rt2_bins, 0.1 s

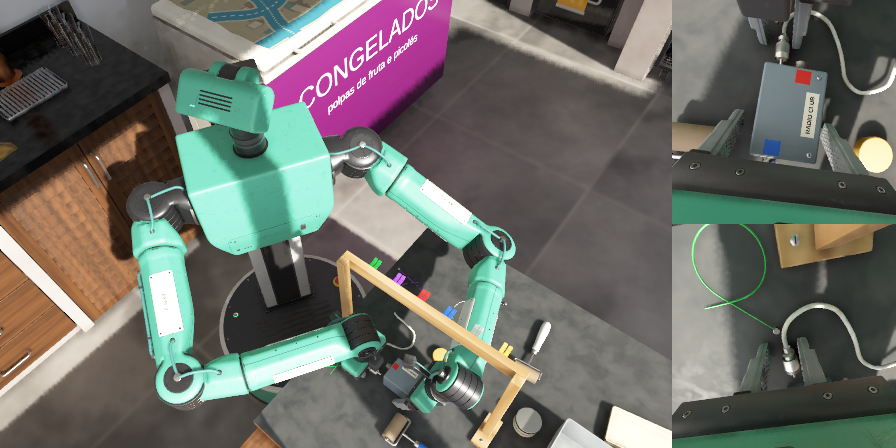R 478 116 814, -4 7 -100, -51 85 8, 31. L 565 194 826, -42 -27 -87, -52 86 -2, 90. Base. Camera 939 -44 2047, -58 15 -80, 32 94 -6

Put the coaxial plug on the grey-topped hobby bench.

0 128 126 135 130 129 128 170 128 129 131 118 122 128 24 128 128 128
